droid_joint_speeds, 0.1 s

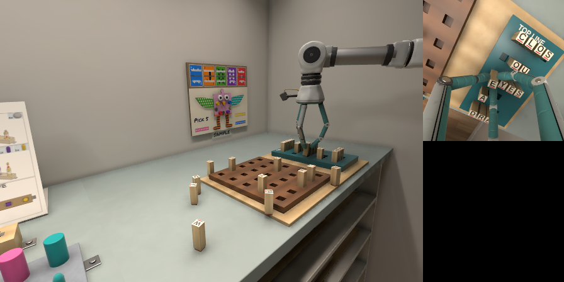R joints 98 62 -87 88 -91 95 -69, 569 -349 69, 2 -3 -100, 10 -99 3, 16, tips 0 -14 200, 13 7 200, -13 7 200. Torso joints 285. Base. Camera 183 303 258, 81 -53 -23, -56 -83 -5

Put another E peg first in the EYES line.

[0.05, -0.01, 0.02, -0.02, 0.02, 0.06, -0.01, 1.00, 0.000, 0.000, 0.000, 0.000, 0.000, 0.000, 0.000, 0.000, 0.000, 0.000, 0.000, 0.000, 0.00]
